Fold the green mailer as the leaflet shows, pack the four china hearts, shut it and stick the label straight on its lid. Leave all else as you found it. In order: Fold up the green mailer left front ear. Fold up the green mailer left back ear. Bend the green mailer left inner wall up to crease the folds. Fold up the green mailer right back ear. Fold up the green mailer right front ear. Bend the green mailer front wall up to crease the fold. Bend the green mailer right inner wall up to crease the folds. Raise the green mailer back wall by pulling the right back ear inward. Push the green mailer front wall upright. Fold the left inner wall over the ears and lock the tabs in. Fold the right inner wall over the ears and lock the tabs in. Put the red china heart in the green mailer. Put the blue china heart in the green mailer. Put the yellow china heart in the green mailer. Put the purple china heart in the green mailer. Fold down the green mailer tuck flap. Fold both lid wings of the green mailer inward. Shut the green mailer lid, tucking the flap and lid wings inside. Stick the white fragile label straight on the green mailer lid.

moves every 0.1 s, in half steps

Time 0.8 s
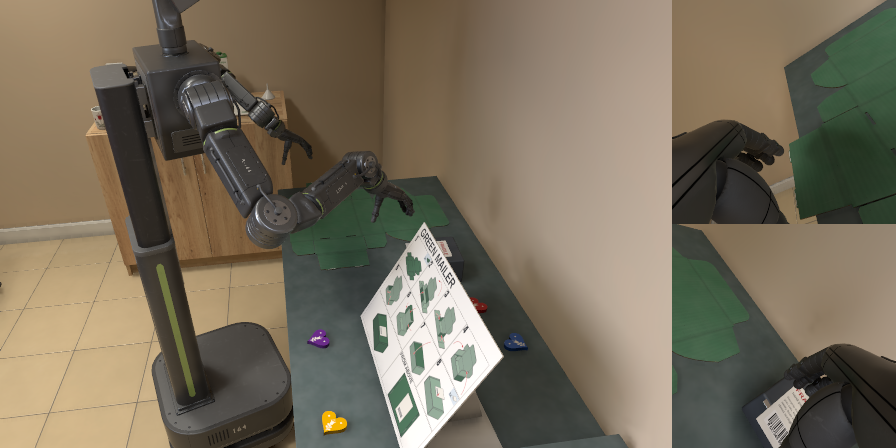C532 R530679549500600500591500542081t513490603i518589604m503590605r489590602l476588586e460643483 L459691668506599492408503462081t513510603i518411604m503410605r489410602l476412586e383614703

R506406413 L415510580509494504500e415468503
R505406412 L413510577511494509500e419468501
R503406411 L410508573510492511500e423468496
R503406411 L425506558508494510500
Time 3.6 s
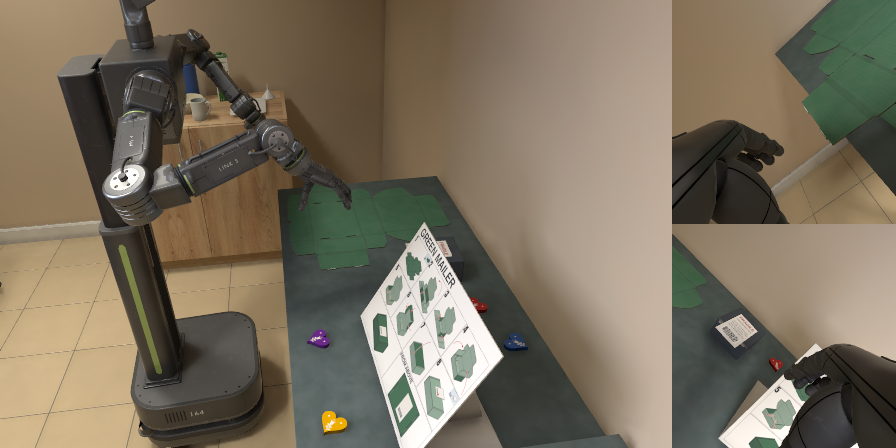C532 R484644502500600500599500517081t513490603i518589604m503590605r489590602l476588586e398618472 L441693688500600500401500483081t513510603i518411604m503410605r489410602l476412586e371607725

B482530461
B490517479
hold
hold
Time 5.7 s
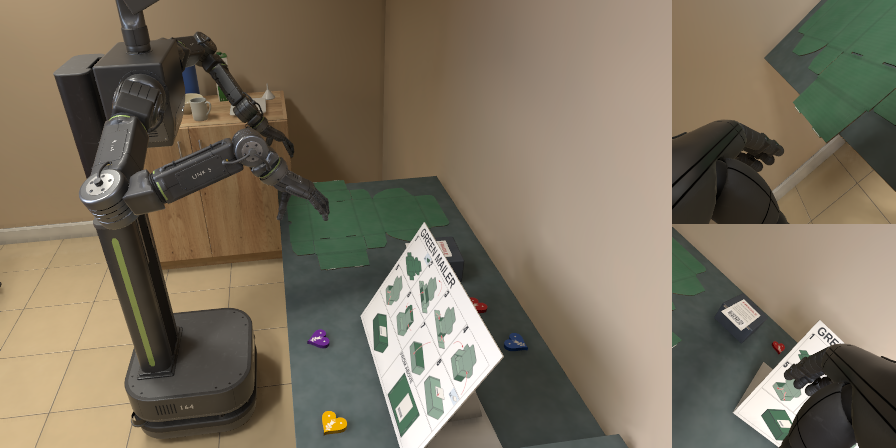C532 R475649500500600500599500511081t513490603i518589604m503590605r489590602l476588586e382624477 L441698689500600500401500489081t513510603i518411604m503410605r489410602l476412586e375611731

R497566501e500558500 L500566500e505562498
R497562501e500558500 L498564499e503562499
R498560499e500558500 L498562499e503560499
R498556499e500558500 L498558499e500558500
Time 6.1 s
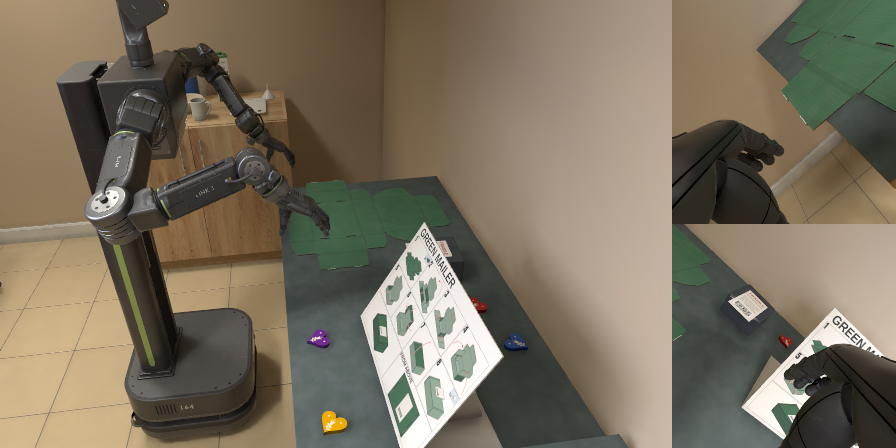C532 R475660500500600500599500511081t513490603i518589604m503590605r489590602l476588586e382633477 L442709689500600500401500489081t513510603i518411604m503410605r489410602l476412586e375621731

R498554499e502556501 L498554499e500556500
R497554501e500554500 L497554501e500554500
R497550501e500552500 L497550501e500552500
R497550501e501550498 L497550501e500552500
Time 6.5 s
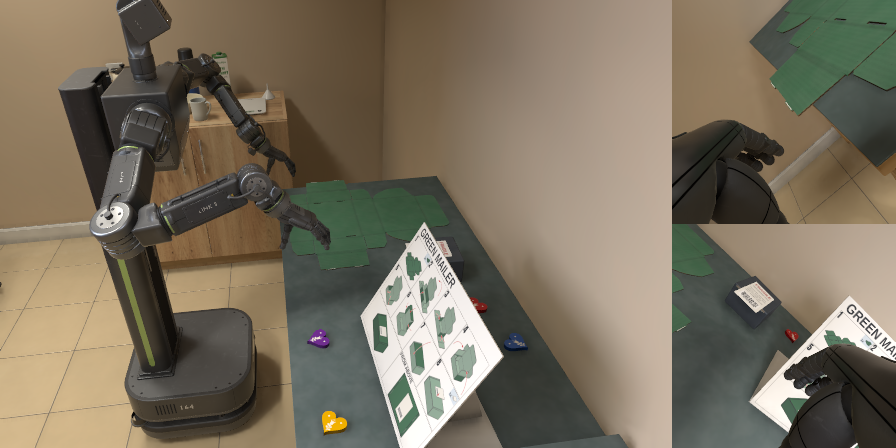C532 R475669500500600500599500511081t513490603i518589604m503590605r489590602l476588586e382642478 L442718689500600500401500489081t513510603i518411604m503410605r489410602l476412586e375630731

R498550499e503552499 L498550499e500554500
R498554499e503554499 L498554499e500556500
R498556499e502556501 L498556499e500558500
R497554501e500556500 L498556499e500556500
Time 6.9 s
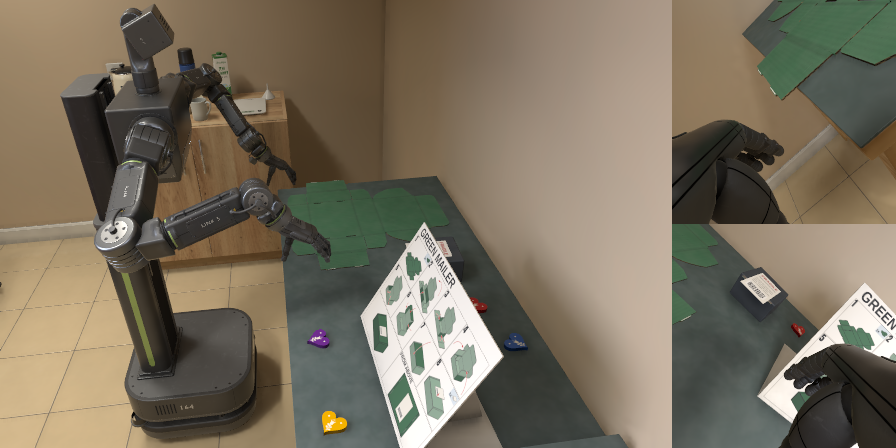C532 R475678500500600500599500511081t513490603i518589604m503590605r489590602l476588586e382651477 L442727689500600500401500488081t513510603i518411604m503410605r489410602l476412586e375639731

R497554501e502554501 L497554501e500556500
R497554501e500554500 L499554502e502554501
R499554502e502554501 L499554502e500556500
R500550500e502552501 L500550500e500552500
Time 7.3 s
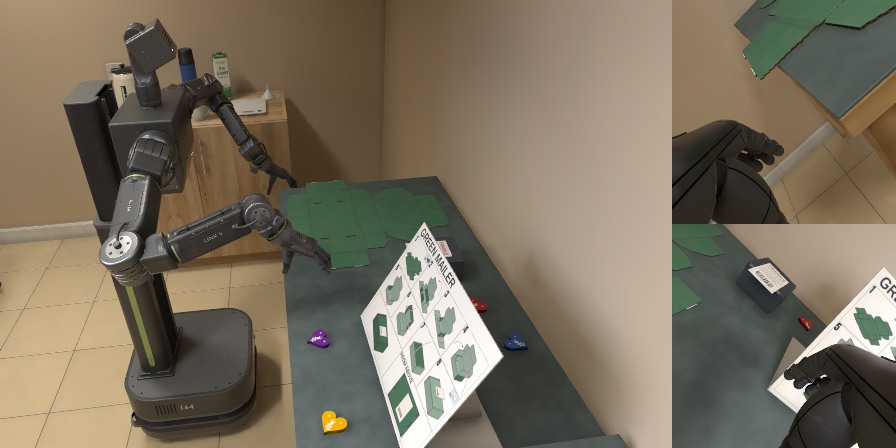C532 R475687500500600500599500511081t513490603i518589604m503590605r489590602l476588586e382660478 L442736689500600500401500489081t513510603i518411604m503410605r489410602l476412586e375648731

R500546500e502548501 L498548499e500550500
R498544499e500546500 L498544499e500546500
R497544501e501546498 L498544499e500546500
R497540501e501546498 L498540499e497546501
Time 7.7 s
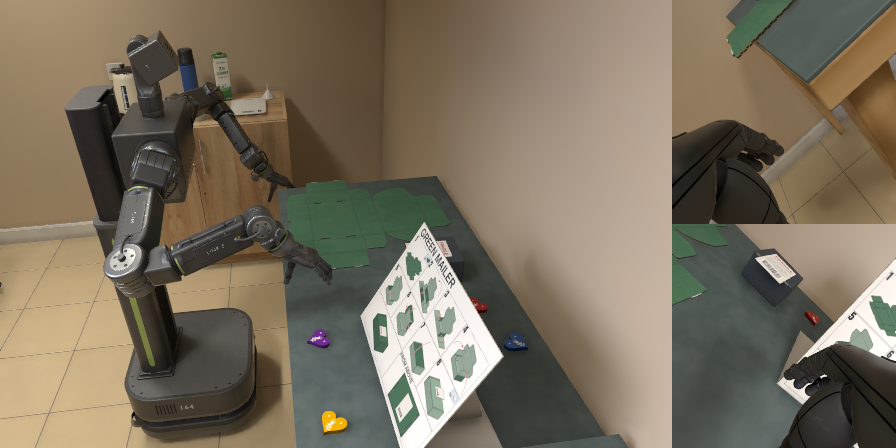C532 R475695500500600500599500511081t513490603i518589604m503590605r489590602l476588586e382668478 L442744689500600500401500489081t513510603i518411604m503410605r489410602l476412586e375656731

R497530501e503538497 L497532501e495538502
Le496526500
hold
hold
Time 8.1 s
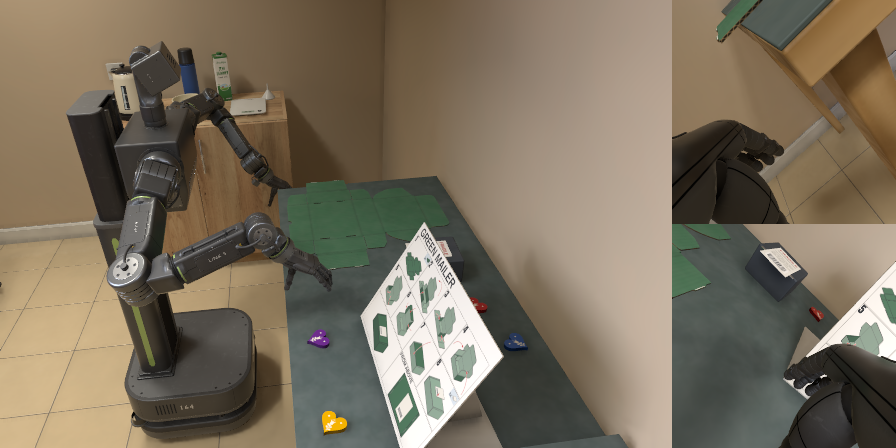C532 R475699500500600500599500511081t513490603i518589604m503590605r489590602l476588586e383673477 L441748689500600500401500489081t513510603i518411604m503410605r489410602l476412586e374661731

hold
L500500500
hold
R498500499
hold
Ri499500500m500489500r500496501
Ri497500500m500467492r500476499l501487505
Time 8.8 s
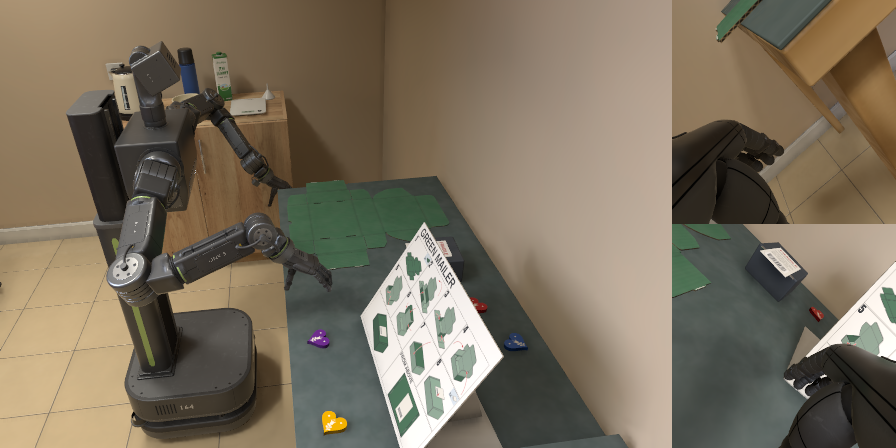C532 R475699500500600500599500511081t513490603i518589604m503587605r489589602l476588586e383673477 L441748689500600500401500489081t513510603i518411604m503410605r489410602l476412586e375661731

Ri496500500m501453473r501450481l504461502
Ri496500500m502462461r502451459l506447481
Rm502481467r502472457l505461461
Rm501495483l502484466
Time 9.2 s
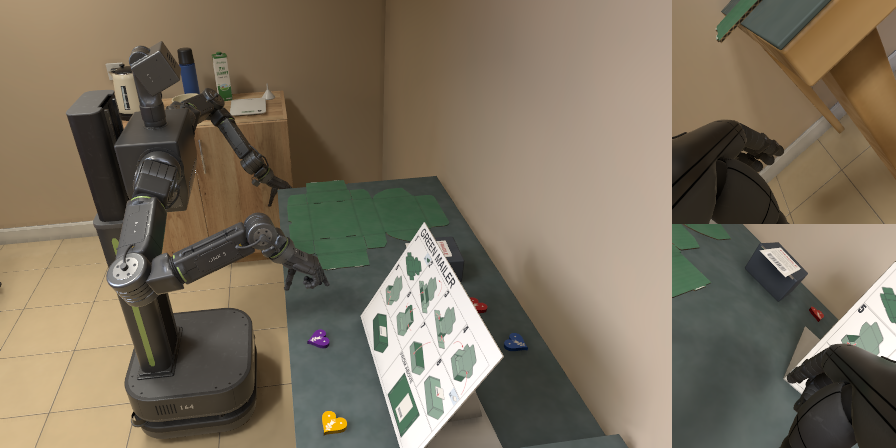C532 R475699500500600500599500511061t513490603i513588604m505538568r491534566l482533569e383673477 L441748689500600500401500489081t513510603i518411604m503410605r489410602l476412586e375661731

hold
Rr500501497
Rr500500499l501500498
Rr500500499 Li499500500m500511500r500504501
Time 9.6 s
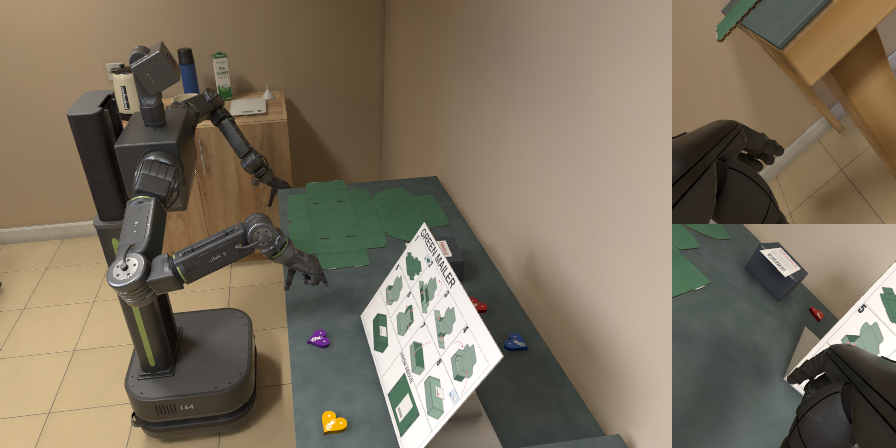C532 R475699500500600500599500511060t513489603i513588604m505537563r491534556l482532552e383673477 L441748689500600500401500489081t513510603i518411604m503411605r489410602l476412586e375661731

Li497500500m500533492r500524499l501513505
Li496500500m501547473r501550481l504539502
Li496500500m502538461r502549459l506553481
Rl500501499 Lm502519467r502528457l504539461
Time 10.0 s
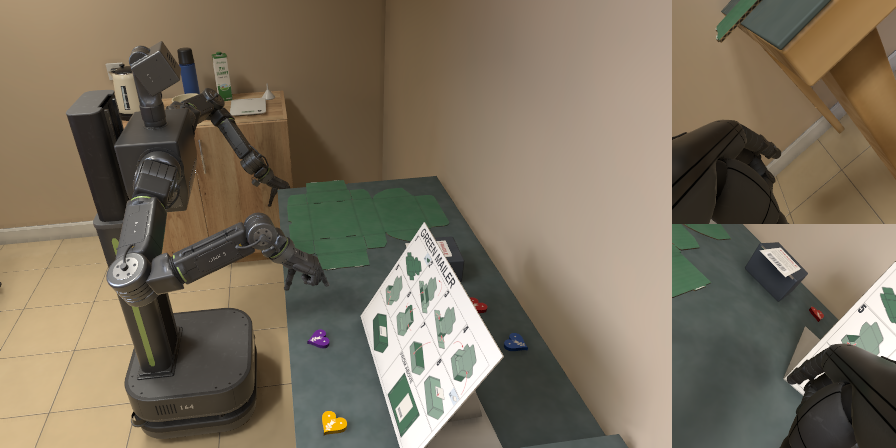C532 R475699500500600500599500511060t513489603i513588604m505537563r491534556l483532551e383673477 L441748689500600500401500489061t513510603i513412604m505461573r491465573l481462579e375661731

Lm501505483r501507473l502515466
Ll500501484
Lr500499497l500499495
R500500515502496496500 L505486498500506500500t500496501i500504501r500500499l501499497
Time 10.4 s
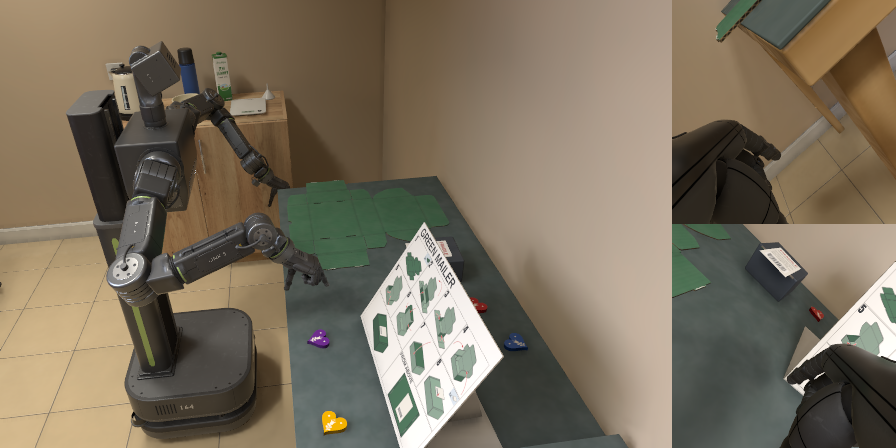C532 R475699500500600500599500511060t513489603i513588604m505537563r491534555l482533551e383673477 L441748689500600500401500489060t513510603i513413604m505463563r491466556l482468552e375661731

R507500552506486487500 L518452495499520497500t500492500i500510497
R512500589509476480500 L533418491499534497500t500489496i500512491
R518498616511470476500 L537394486497544497500t500488490i500510488l500500499
R519496627511466476500 L537386482497546497500t500488489i500506491
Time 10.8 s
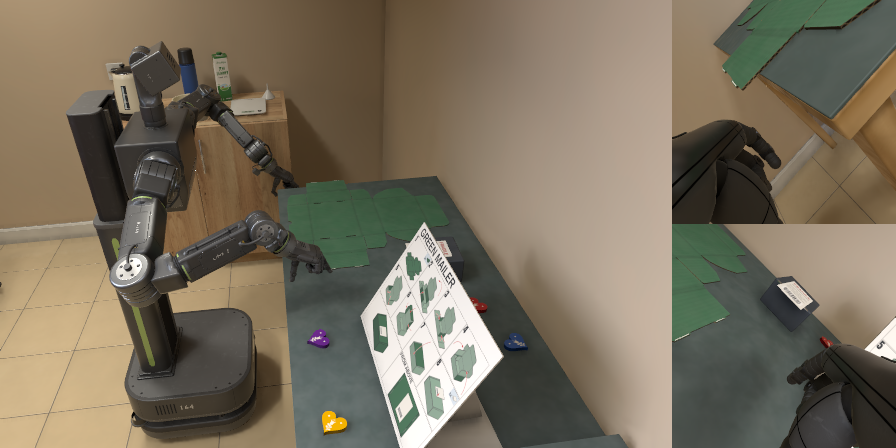C532 R478699514509599505597490523060t513489603i513588604m505537563r491534555l482533551e384674478 L446735687501600499400501507037t513496598i513428596m505463563r491467556l482467550e372658732

R520494632510466478500 L532384477498548495500t500491498i500506500m500500498r500500499l500500499
R519494634508466482500 L527388475498548495500t500499497i500502497m500500499r500499500
R517496628508466486500e562474504 L523396473498548495500t500499497i500500499
R515496623507468490500e568532524 L520406470497548497500t500504499i500496499m500500501
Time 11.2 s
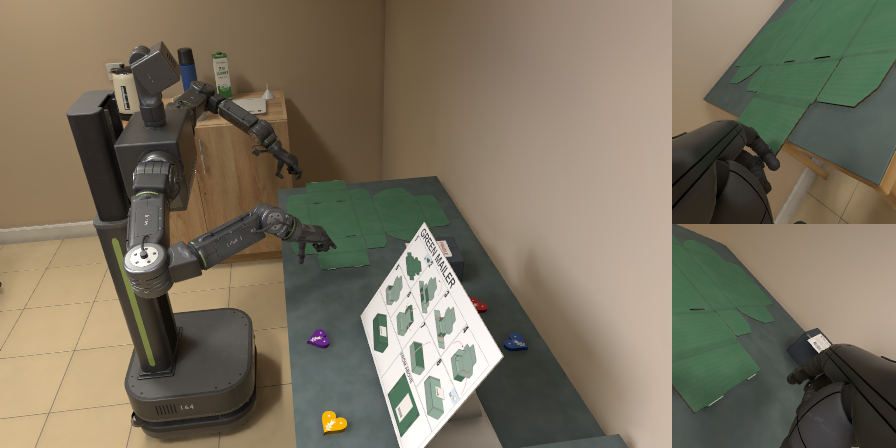C532 R482698536517598511589480540060t513489603i513588604m505537563r491534555l482533551e392667477 L451717683503600498406504533031t513491593i513431593m505463562r492466556l482467550e368654732

R516494626508468493500 L518416464497548497500t500500497i500499498
R518494631505466494500 L515426461497548497500t500494499i501507497m500500499r500500499
R518494635503466497500 L515438456495548496500t500500499i500500499m500500499r500501500
R517494637503466499500 L516454455495548496500t500500499i500499500m500500501
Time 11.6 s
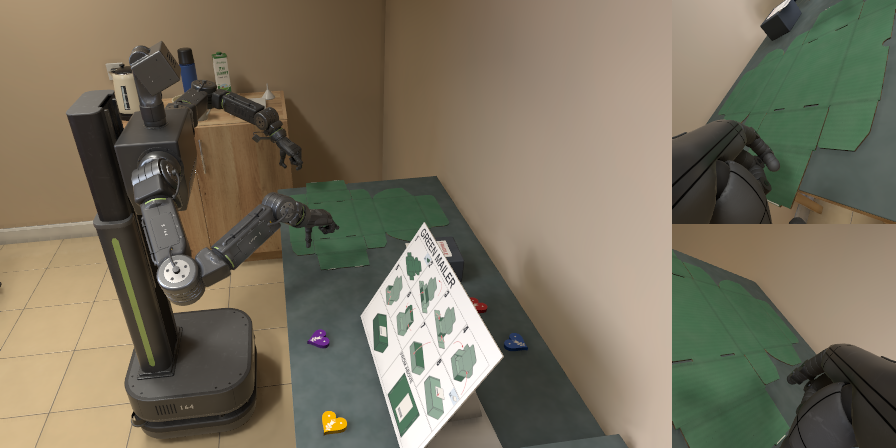C532 R485698557517597517580476555060t513489603i513588604m505537563r491534555l482533551e405681485 L454706677504600495418506557029t513490592i513432592m505463562r492466555l482467550e371652732

R515496636501466503500 L518472451497548497500m500500501l500500501
R514500634498466504500 L520492445497548497500
R512506633496466505500 L521516439497548497500e573500489
R512512633493466506500 L524538436497548497500e581510482
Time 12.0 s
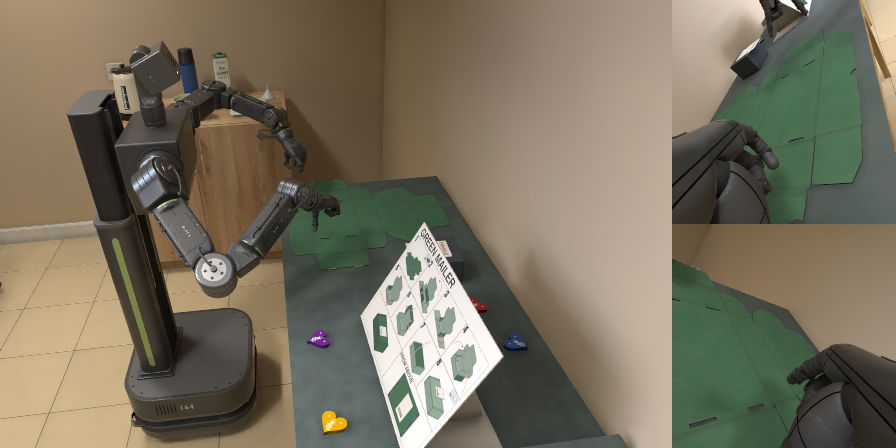C532 R487699579511598518569479570060t513489603i513588604m505537563r491534555l482533551e421689500 L458705667504600493436508577031t513491591i513431592m505463563r492467556l482467550e380652731

R511516632492466507500e586502596 L528564434498548495500e588518476
R511524630488466508500e584482591 L528574438498542495500
R510532628485466509500e580476595 L518558455497528497500
R509544625481466507500e575470597
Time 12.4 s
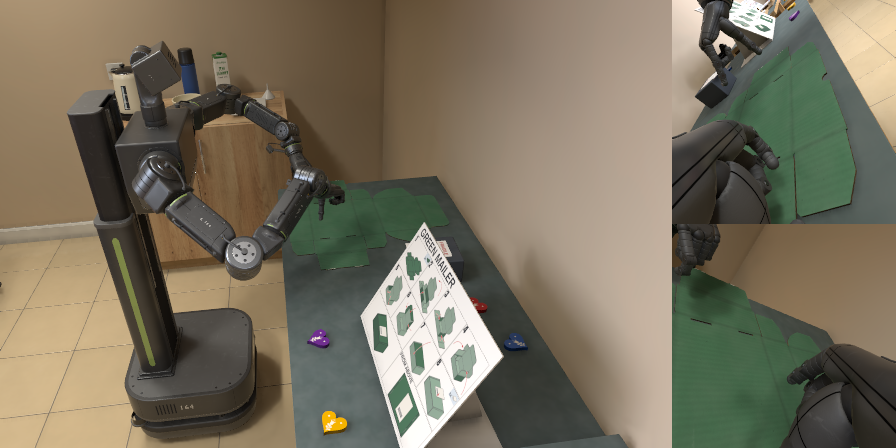C532 R489703600503599512554488583060t513489603i513588604m505537563r491534555l482533551e435688516 L462715658504599491455510589031t513491591i513431592m505463563r492467556l482467550e393655727

R507554620476466505500e565472604
R503554605477468503500e553476601 L496500498
R502540569482478501500
hold
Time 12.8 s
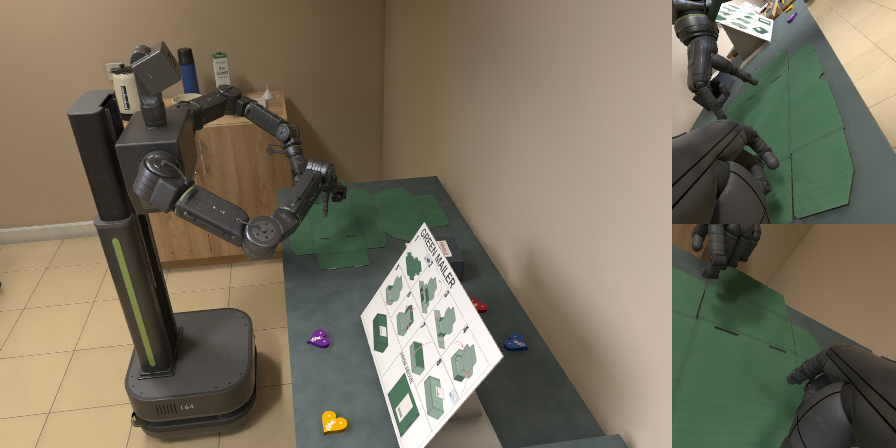C532 R490711616500600500540500592060t513489603i513588604m505537563r491534555l482533551e444684532 L462716658504599490455511589031t513491591i513431592m505463563r492467556l482467550e394656727

hold
hold
hold
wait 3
R502498496
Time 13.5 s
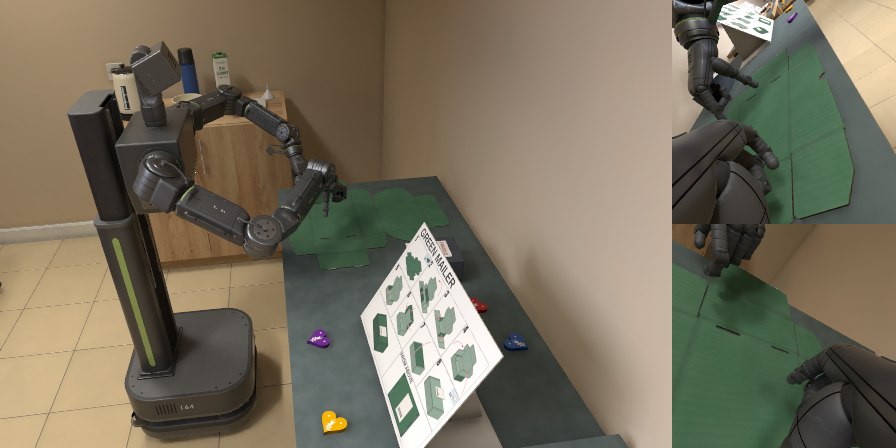C532 R490712616500600500540500592060t513489603i513588604m505537563r491534555l482533551e445684533 L462716658505599490455511589031t513491591i513431592m505463563r492467556l482467550e394656727

hold
hold
hold
hold
R499520497 L500498496
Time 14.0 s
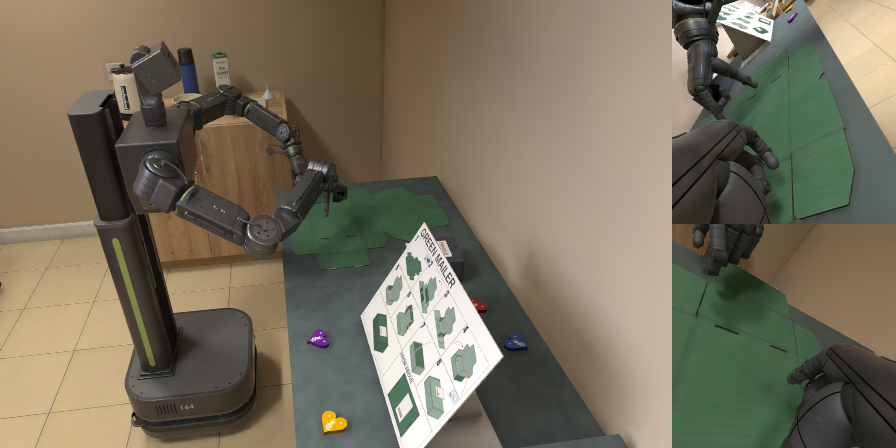C532 R491712616500600500540500592060t513489603i513588604m505537563r491534555l482533551e445684533 L462716658505599490455511589031t513491591i513431592m505463563r492467556l482467550e394656727

R499542497 L502502495
R499560497 L501522492
R499560497 L500542489
R499542497 L498540490
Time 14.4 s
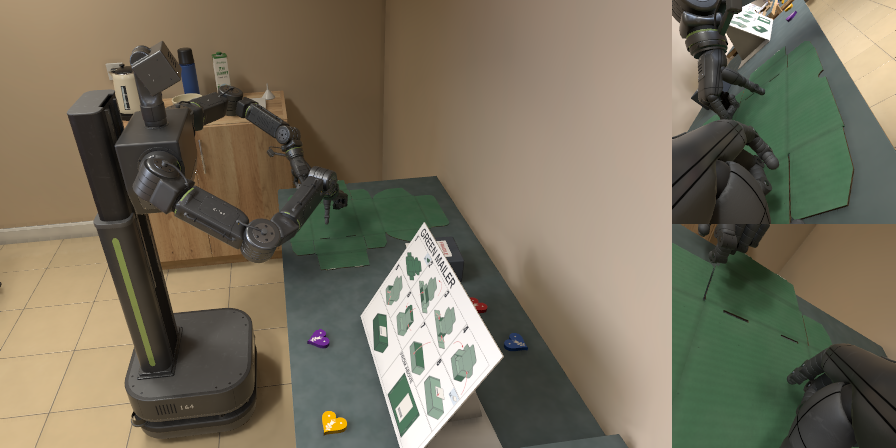C532 R491719616500600500540500592060t513489603i513588604m505537563r491534555l482533551e443688533 L463719657504599490455511589031t513491591i513431592m505463563r492467556l482467550e395657726

L498524495
hold
hold
hold
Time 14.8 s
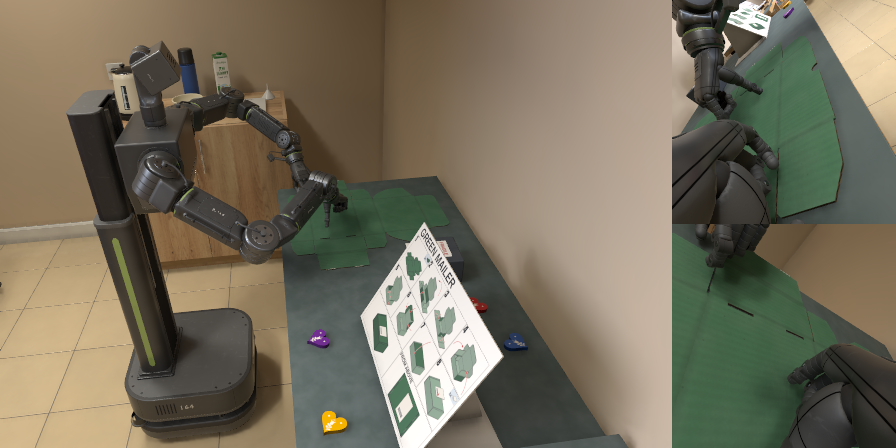C532 R491721616500600500540500592061t513489603i512588604m505537563r491534555l482533551e442688533 L463722657505599490455511589031t513491591i513431592m505463563r492467556l482467550e396658726

Ri500502499
Ri501502499
Rt500501500
L502498496
hold
Rt500502501
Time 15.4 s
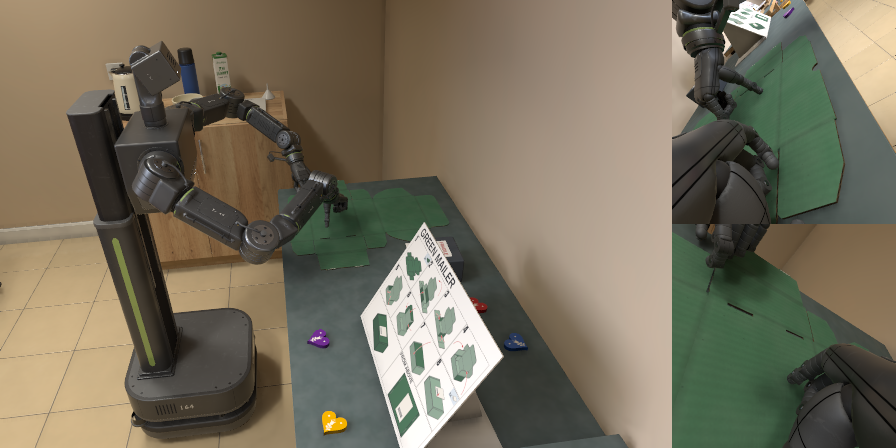C532 R491721616500600500540500592061t513489603i513588604m505537563r491534555l482533551e442689533 L463722657505599490455511589031t513491591i513431592m505463563r492467556l482467550e396659726

Ri500503499
hold
hold
hold
R498516499 L499510493
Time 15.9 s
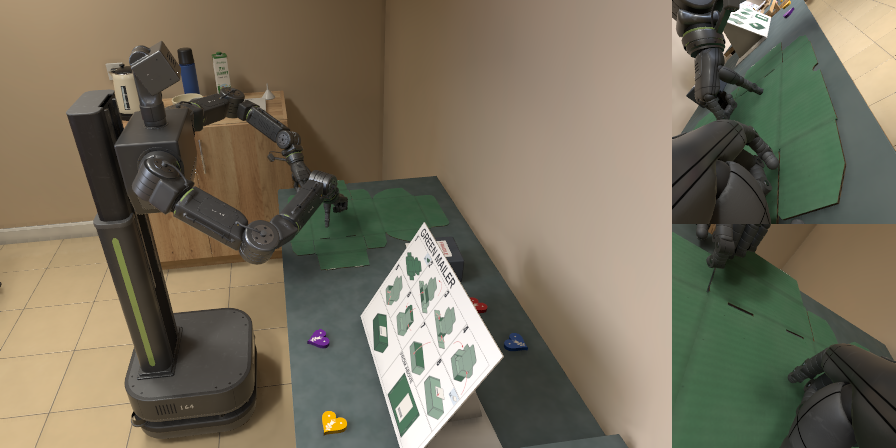C532 R491721616500600500540500592061t513489603i513589604m505537563r491534555l482533551e442688533 L463722656505599490455511589031t513491591i513431592m505463563r492467556l482467550e397659725

R498522499 L499518487
R498524499i501502499 L501518478
L504510476
Rt501503501 L505508480
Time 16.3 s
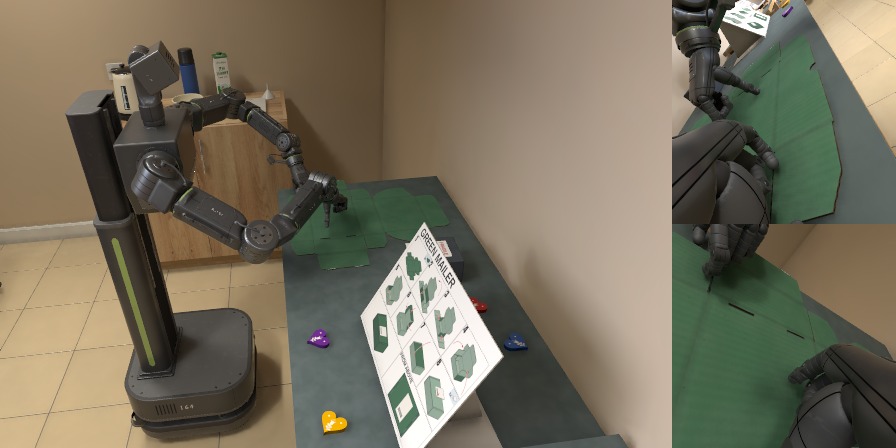C532 R491721616501600500540500592062t512488603i512589604m505537563r491534555l482533551e442689533 L463723654505599490455511589031t512491591i513431592m505463563r492467556l482467550e399659724

L505506485
L502502490
Rt502505502i502503499 L501498492
L502488495
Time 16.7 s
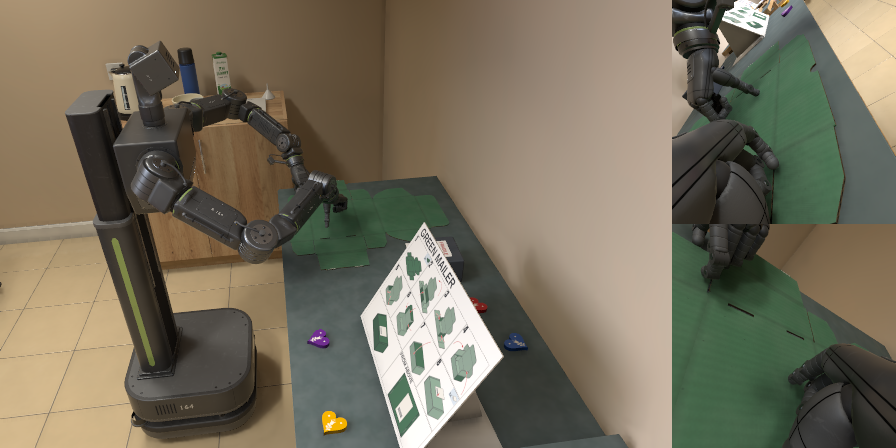C532 R491721616501600500540499592063t512487602i512588604m505537563r491534555l482533551e442689533 L463723653505599491455510589033t512493591i513431592m505463563r492467556l482467550e399659724

Rt502506502 L502478495t502497499
Rt502506502i502503499 L502466490t502496499
Ri502503499 L502460486t502496498
Rt502507502 L503460479t502495498e507480499
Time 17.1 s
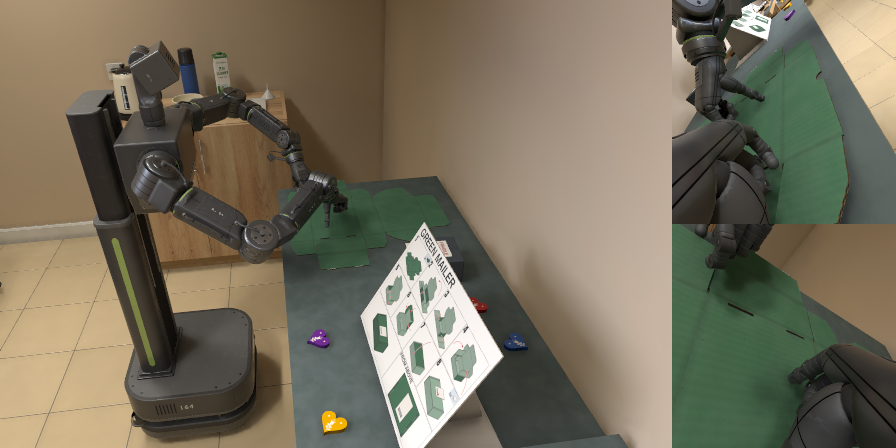C532 R491721616501600500540500592062t512488603i512589604m505537563r491534555l482533551e442689533 L463719653505599490455511589034t512493592i513431592m505463563r492467556l482467550e399658724

L503464479
L500480500496500498500t502494497
Rt503508503i503503499 L498498523493500497500
L498528534491500496500
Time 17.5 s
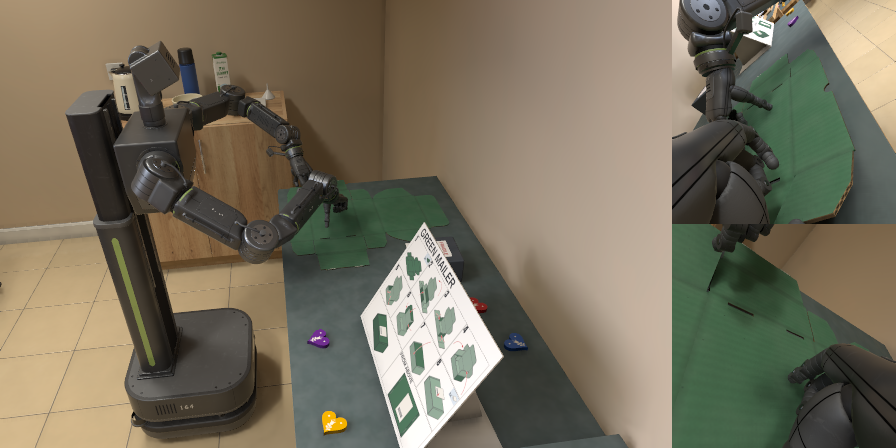C532 R491721616501600500540500592062t513488603i513589604m505537563r491534555l482533551e442689533 L463715652505599489456512589029t513489590i513431592m505463563r492467556l482467550e398656725

L497548531489500495500
Rt502508502 L497552516t500503501
Ri501502499 L500546504t499504501
L502528490
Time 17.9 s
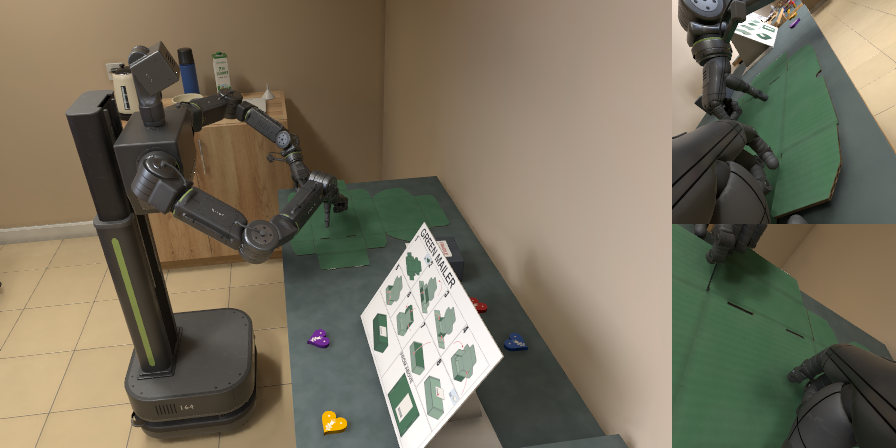C532 R491721616500600500540500592062t513488603i514589604m505537563r491534555l482533551e442689533 L463722656507598484456517588029t514489591i513431592m505463563r492467556l482467550e395660726

Rt502509502 L504514482
L504506477t499501500
Ri501503498 L504504476500500500500
L502498481502500501500
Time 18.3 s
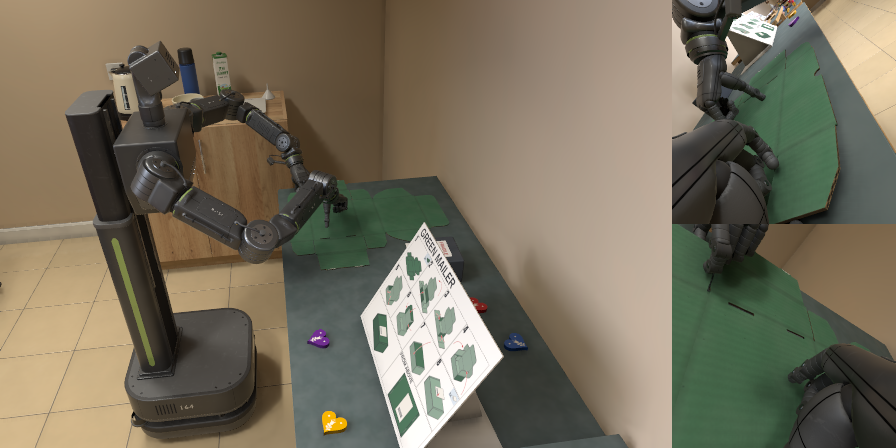C532 R491721616500600500540500592062t512488603i513589604m505537563r491534555l482533551e442689534 L463723654508599485456517588031t512491591i513431592m505463563r492467556l482467550e397661725

Rt502507501 L501490487504500502500
Rt502506501 L501474487505500502500e509476500
Rt501505501i501504498 L502458486507500503500
L504446477507500503500
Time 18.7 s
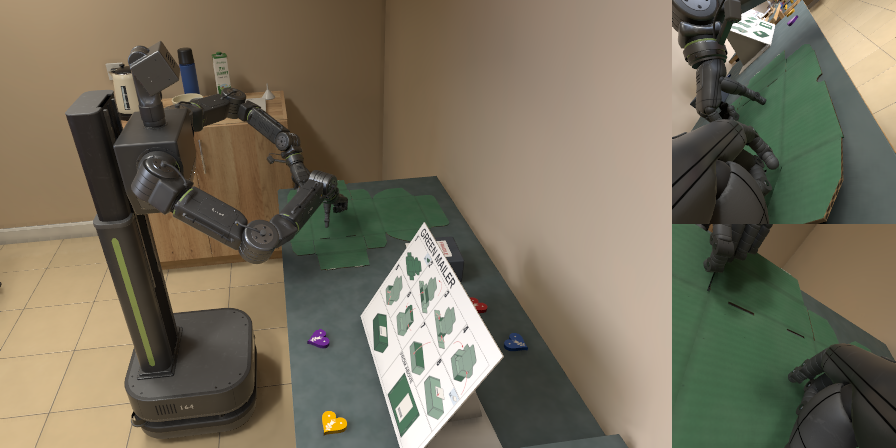C532 R491721616500600499540501592062t513488602i513590603m505537563r491534555l482533551e443688534 L463720651506599487456514589031t512491591i513431592m505463563r492467556l482467550e399658724

L506440468507500503500
Ri501504498 L508442442
Ri501504498 L511450417t501500500
Ri501504498 L512474396
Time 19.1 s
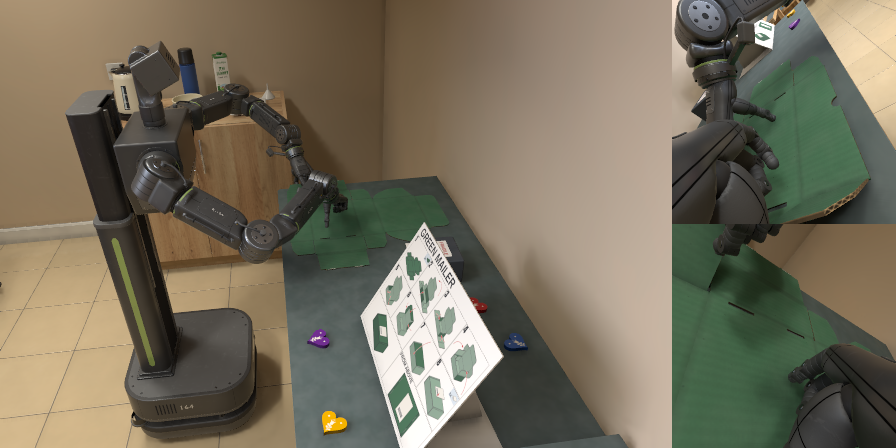C532 R491721616500600499540500592062t513488602i513590603m505537563r491534555l482533551e443688534 L464711644505599490456511589031t513491591i513431592m505463563r492467556l482467550e404654722

Ri501505498 L513502388
L512530396e576510442
L511548413e563520447
Ri501504498 L507550440e545520459
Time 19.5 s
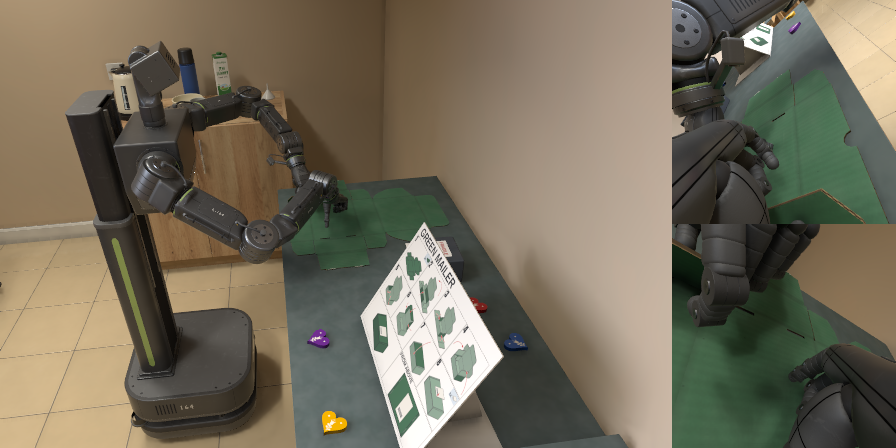C532 R491721616500600499540501592063t513488602i513590603m505537563r491534555l482533551e443688534 L466713627505599491456510589031t513491591i513431592m505463563r492467556l482467550e417655713

Rt501505501i501504498 L503544464
L501528483
hold
hold
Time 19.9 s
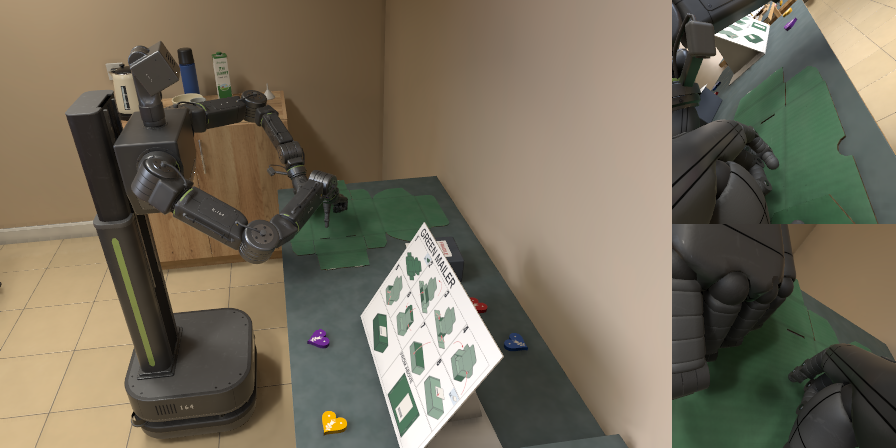C532 R491721616500600499540501592062t513488602i513590603m505537563r491534555l482533551e443688534 L467718622505599491456511589031t513491591i513431592m505463563r492467556l482467550e420657709

Lt499500500
hold
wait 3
L504502502
L504504502
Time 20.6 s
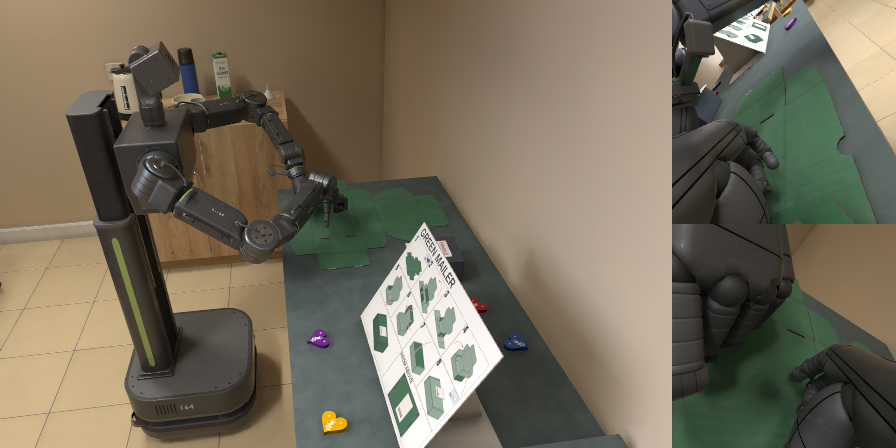C532 R491721616500600499540501592062t513488602i513590603m505537563r491534555l482533551e443688534 L467719622505599491456511589031t512491591i513431592m505463563r492467556l482467550e420658710

hold
hold
Ri501505497
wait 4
Lt501500500
hold
Ri501505497 L501500503
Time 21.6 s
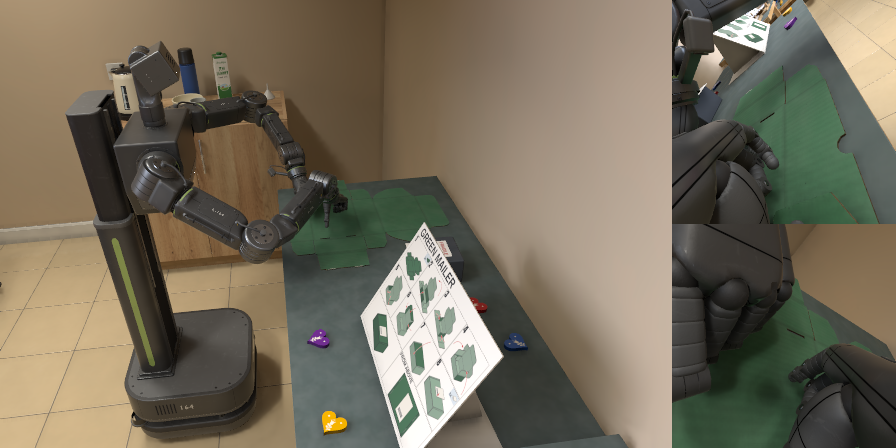C532 R491721616500600499540501592062t513488602i513590603m505537563r491534555l482533551e443688534 L467719622505599491456511589031t513491591i513431592m505463563r492467556l482467550e420658709

L499486513
L496466529
Ri501505497 L495452550
Rt500505501i501505497 L494448567
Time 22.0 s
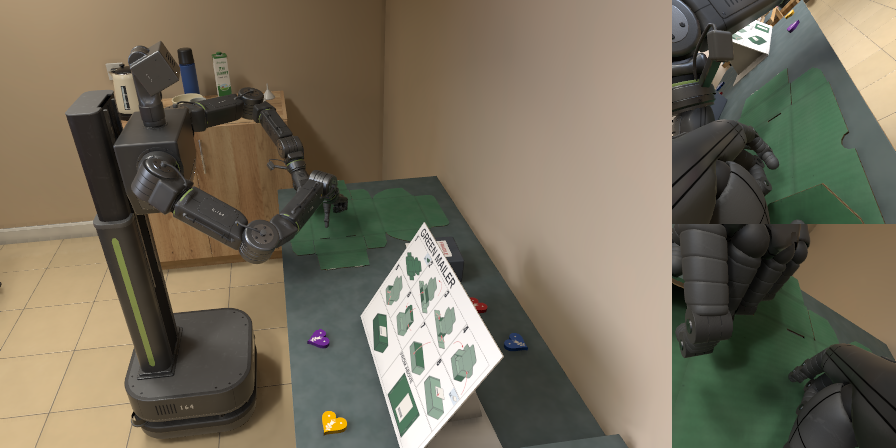C532 R491721616500600499540501592062t513488602i513590603m505537563r491534555l482533551e443688534 L466715626505599491456511589031t513491591i513431592m505463563r492467556l482467550e417656712

Ri501505497 L495442566
Ri501505497 L495434550
Ri501505497 L520436542
Ri501505497 L556452545501498503500
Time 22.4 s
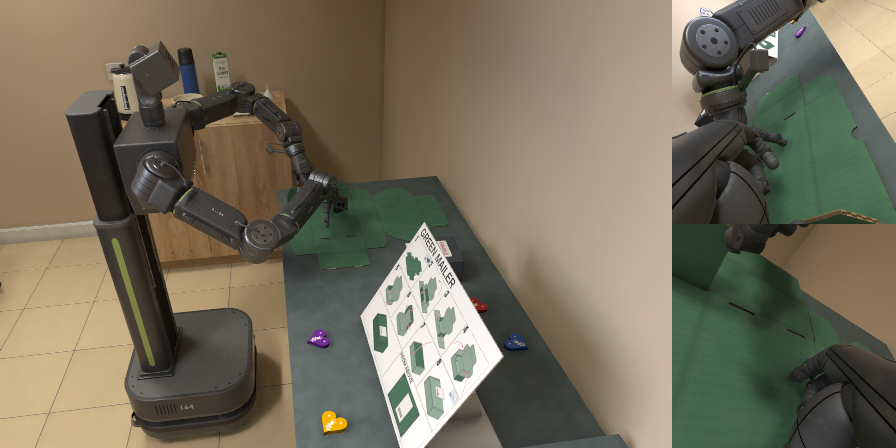C532 R491721616500600499540501592062t512488602i513590603m505537563r491534555l482533551e443688534 L467703636505599490456511589031t513491591i513431592m505463563r492467556l482467550e410652718

Ri501505497 L588472553e516494490
Ri501505497 L603488558e526500481
Ri501505497 L609502560500498500500
Ri501505497 L608512562
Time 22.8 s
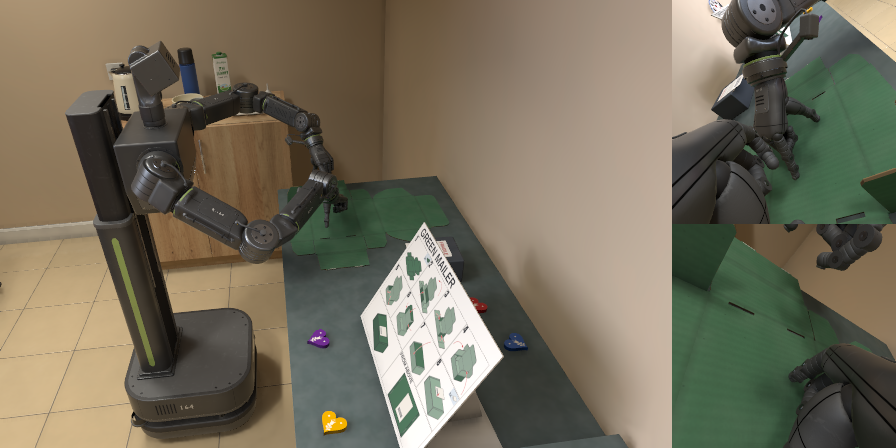C532 R491721616500600499540501592062t513488602i513590603m505537563r491534555l482533551e443688534 L483701646504599490455510589031t513491591i513431592m505463563r492467556l482467550e414651716

Ri501505497 L606524561
Ri501505497 L604534560501496498500
Ri501505497 L603546558
Ri501505497 L600554556501496498500
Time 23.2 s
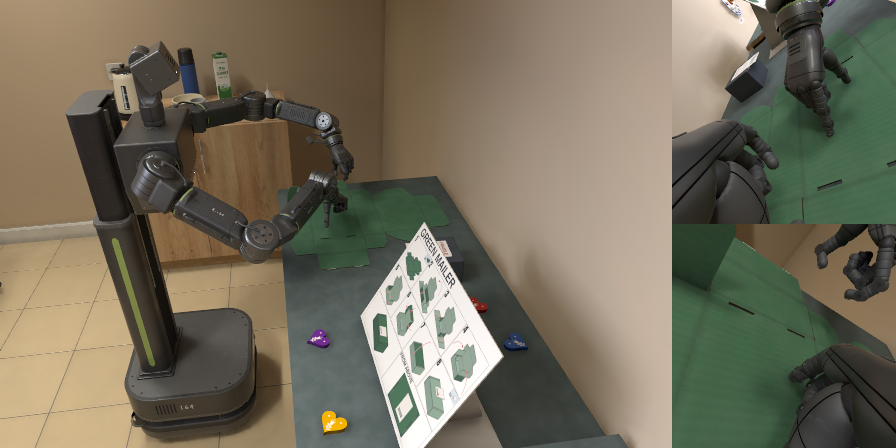C532 R491721616500600499540501592062t513488602i513590603m505537563r491534555l482533551e443688534 L500706655504599490454511588031t513491591i513431592m505463563r492467556l482467550e421657709

Ri501505497 L598562555
L593568553
L570574538
L541576516
